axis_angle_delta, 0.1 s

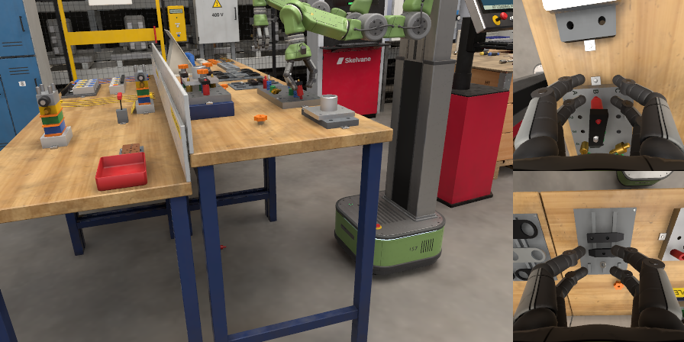R 529 -413 1069, 0 0 -100, 0 100 0, 36, tips 19 -26 146, 18 26 147, -18 26 147, -18 -26 146. L 556 194 968, -8 14 -99, 99 -12 -10, 40, tips 19 28 147, 18 -28 147, -18 -28 147, -18 28 147. Base. Camera 1121 1596 1225, -24 -90 -37, -96 27 -4

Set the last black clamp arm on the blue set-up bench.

right position: 0.0 0.0 0.0; gripper: 3.6; thumb: 0.0 0.0 0.0; index: 0.0 0.0 -0.1; middle: 0.0 0.0 0.0; ring: 0.0 0.0 0.0
left position: 0.3 -0.2 0.7; rotation: 0.67 0.47 -0.58 2.9; gripper: 3.9; thumb: 0.0 0.0 0.0; index: 0.0 0.0 0.0; middle: 0.0 0.0 -0.1; ring: 0.0 -0.1 0.0
base: 0.0 0.0 0.0
